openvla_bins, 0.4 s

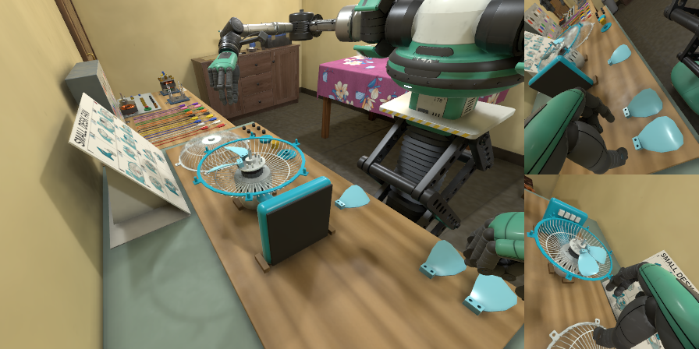R -91 -223 711, 4 94 34, -19 35 -92, 56, tips 16 11 125, 24 82 126, 6 82 125, -10 41 66, -21 39 60. L 319 135 325, 8 80 59, 58 45 -68, 26, tips 15 -18 124, 16 -75 126, 6 -43 74, -10 -40 66, -21 -39 59. Base. Camera 1246, -9 -82 -57

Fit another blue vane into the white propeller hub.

128 128 128 128 128 128 148 128 128 128 128 128 128 128 128 128 128 128 128 128 128 128 132 143 137 130 138 136 69 128 128 128 128 128 128 128 128 128 128 128 128 128 128 128 128 128 128
